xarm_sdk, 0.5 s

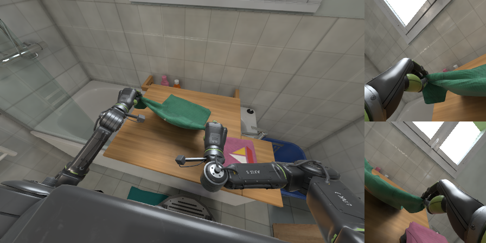R 418 -31 924, 69 0 -73, 73 2 69, 0, tips 14 52 119, 23 57 126, 3 51 124, -12 48 122, -27 50 109. L 536 340 927, 69 7 -72, -72 -7 -69, 0, tips 16 -52 120, 23 -58 127, 3 -52 125, -12 -47 122, -28 -49 110. Base. Head 12 52. Camera 96 17 1370, 60 13 -79, 21 -98 0
right.set_servo_cartesian([418.4, -31.0, 923.8, 136.6, 0.8, 90.9])
right.set_gripper_position(0)
right.move_thumb(14.0, 51.6, 119.4)
right.move_index(22.7, 56.6, 126.4)
right.move_middle(2.9, 50.6, 123.7)
right.move_ring(-12.4, 48.0, 122.0)
right.move_little(-27.3, 49.9, 109.4)
left.set_servo_cartesian([535.5, 339.6, 926.6, -136.4, 0.1, -84.5])
left.set_gripper_position(0)
left.move_thumb(16.0, -51.7, 119.7)
left.move_index(23.0, -58.4, 126.9)
left.move_middle(2.7, -52.3, 125.2)
left.move_ring(-12.1, -47.2, 121.8)
left.move_little(-27.6, -49.5, 109.6)
base.move(0.0, 0.0, 0.0)
head.move(12.1, 52.0)

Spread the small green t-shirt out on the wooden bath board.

right.set_servo_cartesian([373.9, -17.5, 889.9, 135.1, 0.8, 88.7])
right.move_thumb(19.0, 73.2, 106.5)
right.move_index(19.2, 33.5, 115.4)
right.move_middle(4.2, 43.6, 120.0)
right.move_ring(-12.4, 47.9, 122.0)
right.move_little(-27.2, 49.9, 109.4)
left.set_servo_cartesian([491.3, 351.8, 888.1, -135.4, 0.0, -82.0])
left.move_thumb(20.0, -73.7, 106.6)
left.move_index(19.7, -33.9, 116.1)
left.move_middle(4.9, -42.6, 120.2)
left.move_ring(-12.1, -47.6, 121.8)
left.move_little(-27.5, -49.5, 109.7)
base.move(-0.1, 0.0, 0.0)
